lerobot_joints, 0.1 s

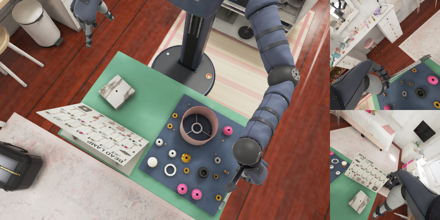R joints 115 37 -79 110 82 -96 72, 504 -102 528, -1 0 -100, 100 0 -1, 72, tips 15 -12 123, 16 105 124, 6 44 74, -10 40 66, -21 39 60. L joints 68 49 -50 65 37 -105 88, 609 524 300, -1 -14 -99, -3 -99 14, 4, tips 15 -38 124, 23 -56 125, 7 -57 125, -10 -43 56, -22 -42 51. Torso joints 739. Base. Camera 763 294 1081, -26 -15 -95, -53 85 0
{"right_j1.pos": 114.5, "right_j2.pos": 36.7, "right_j3.pos": -79.5, "right_j4.pos": 109.8, "right_j5.pos": 81.7, "right_j6.pos": -96.2, "right_j7.pos": 71.7, "right_grip.pos": 75, "right_thumb_x.pos": 15.1, "right_thumb_y.pos": -12.3, "right_thumb_z.pos": 123.0, "right_index_x.pos": 15.5, "right_index_y.pos": 105.5, "right_index_z.pos": 123.8, "right_middle_x.pos": 5.9, "right_middle_y.pos": 43.8, "right_middle_z.pos": 74.4, "right_ring_x.pos": -9.9, "right_ring_y.pos": 40.1, "right_ring_z.pos": 66.3, "right_little_x.pos": -21.1, "right_little_y.pos": 39.1, "right_little_z.pos": 59.9, "left_j1.pos": 68.4, "left_j2.pos": 49.5, "left_j3.pos": -49.7, "left_j4.pos": 64.6, "left_j5.pos": 36.8, "left_j6.pos": -105.3, "left_j7.pos": 87.7, "left_grip.pos": 4, "left_thumb_x.pos": 14.6, "left_thumb_y.pos": -37.5, "left_thumb_z.pos": 123.9, "left_index_x.pos": 23.4, "left_index_y.pos": -56.2, "left_index_z.pos": 125.4, "left_middle_x.pos": 6.6, "left_middle_y.pos": -57.4, "left_middle_z.pos": 125.4, "left_ring_x.pos": -9.9, "left_ring_y.pos": -42.9, "left_ring_z.pos": 55.6, "left_little_x.pos": -21.7, "left_little_y.pos": -41.8, "left_little_z.pos": 50.6, "t1.pos": 739.5, "forward.pos": 0.0, "left.pos": 0.0, "turn_left.pos": 0.0}

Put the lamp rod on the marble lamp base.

{"right_j1.pos": 114.5, "right_j2.pos": 37.0, "right_j3.pos": -79.4, "right_j4.pos": 110.0, "right_j5.pos": 81.7, "right_j6.pos": -96.2, "right_j7.pos": 71.7, "right_grip.pos": 75, "right_thumb_x.pos": 14.9, "right_thumb_y.pos": -12.0, "right_thumb_z.pos": 123.1, "right_index_x.pos": 15.4, "right_index_y.pos": 105.6, "right_index_z.pos": 124.0, "right_middle_x.pos": 5.9, "right_middle_y.pos": 43.4, "right_middle_z.pos": 75.0, "right_ring_x.pos": -10.0, "right_ring_y.pos": 40.3, "right_ring_z.pos": 66.2, "right_little_x.pos": -21.4, "right_little_y.pos": 39.2, "right_little_z.pos": 60.2, "left_j1.pos": 68.5, "left_j2.pos": 49.5, "left_j3.pos": -49.7, "left_j4.pos": 64.7, "left_j5.pos": 36.7, "left_j6.pos": -105.5, "left_j7.pos": 87.8, "left_grip.pos": 0, "left_thumb_x.pos": 17.3, "left_thumb_y.pos": -55.6, "left_thumb_z.pos": 117.0, "left_index_x.pos": 21.2, "left_index_y.pos": -44.7, "left_index_z.pos": 120.7, "left_middle_x.pos": 5.9, "left_middle_y.pos": -48.1, "left_middle_z.pos": 120.8, "left_ring_x.pos": -10.0, "left_ring_y.pos": -43.1, "left_ring_z.pos": 55.5, "left_little_x.pos": -21.4, "left_little_y.pos": -41.8, "left_little_z.pos": 50.6, "t1.pos": 739.7, "forward.pos": 0.3, "left.pos": 0.0, "turn_left.pos": -6.4}
